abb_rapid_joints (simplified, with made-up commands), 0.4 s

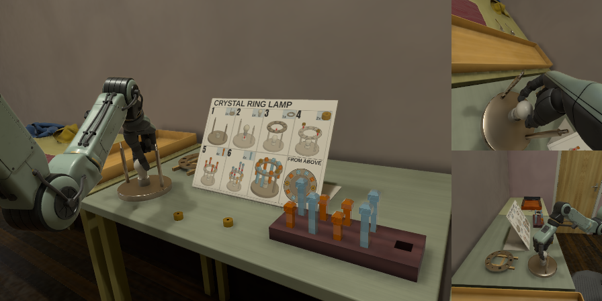R joints -38 17 105 8 -87 -12, 504 397 89, 0 -1 -100, 61 79 -1, 11, tips -1 35 149, 40 76 150, 8 54 83, -14 50 74. Torso joints 630. Base. Camera 155 -530 397, 56 77 -29, 79 -61 -9
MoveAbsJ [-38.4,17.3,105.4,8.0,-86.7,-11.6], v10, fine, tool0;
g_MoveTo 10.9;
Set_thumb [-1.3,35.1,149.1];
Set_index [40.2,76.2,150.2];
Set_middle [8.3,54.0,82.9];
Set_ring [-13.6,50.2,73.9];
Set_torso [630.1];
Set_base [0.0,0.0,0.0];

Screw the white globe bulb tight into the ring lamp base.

MoveAbsJ [-38.4,17.2,105.4,8.0,-86.7,-11.6], v10, fine, tool0;
g_MoveTo 6.0;
Set_thumb [16.9,36.6,148.0];
Set_index [25.2,74.7,148.3];
Set_middle [8.3,54.0,83.0];
Set_ring [-13.6,50.2,74.9];
